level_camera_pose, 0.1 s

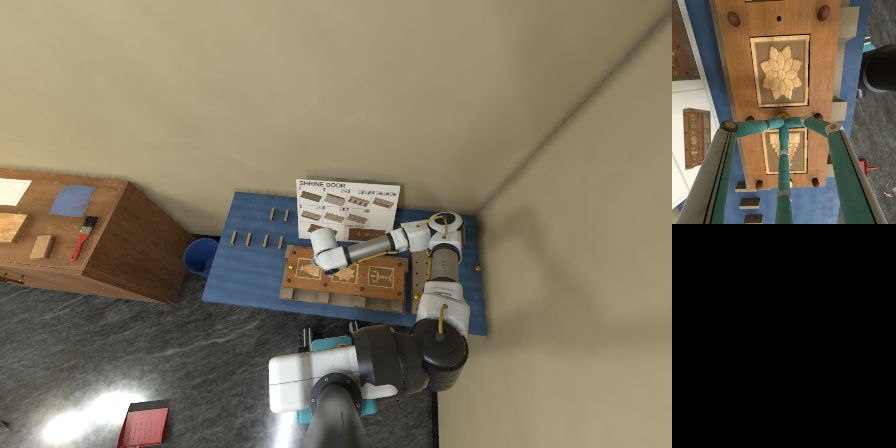R -40 1130 339, 0 100 0, -64 0 -77, 0, tips 0 -7 199, 6 3 200, -5 3 200. Base. Camera 1233, 0 90 43, 100 0 0
R490782335500600500436500423000t500500500i500500500m500500500 B500500500

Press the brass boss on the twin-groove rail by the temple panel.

R490784335500600500436500423000t500504500i497498499m503499499
